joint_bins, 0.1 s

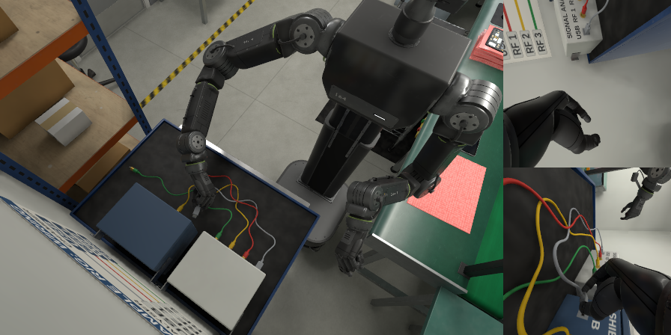R joints 21 55 -36 93 98 -34 -109, 552 -261 62, 73 4 -69, -3 100 3, 5, tips 6 25 103, 14 49 104, 6 38 53, -8 36 47, -18 35 43. L joints 0 12 -25 129 -36 -80 -22, 466 208 135, 35 74 -57, -91 42 0, 13, tips 13 -21 104, 12 -57 106, 5 -36 62, -8 -33 56, -18 -33 49. Torso joints 915. Base. Camera 714 20 958, -37 -23 -90, -57 82 3

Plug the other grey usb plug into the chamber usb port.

128 126 128 127 127 133 139 0 128 128 128 128 128 128 128 128 128 128 128 128 128 128 128 128 128 128 128 128 128 128 40 128 128 128 128 128 128 128 128 128 128 128 128 128 128 128 128 128 128 128
